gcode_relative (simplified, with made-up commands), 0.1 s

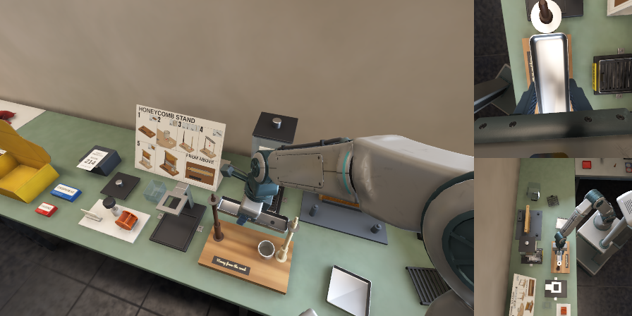R 142 485 1049, -17 18 -97, 74 67 -1, 46. Base. Head 60 47. Camera -36 219 1617, 35 59 -73, 86 -51 0

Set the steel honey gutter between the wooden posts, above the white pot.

G91 G1 X0.0 Y0.0 Z-11.8 A0.0 B0.0 C0.0 S35.3
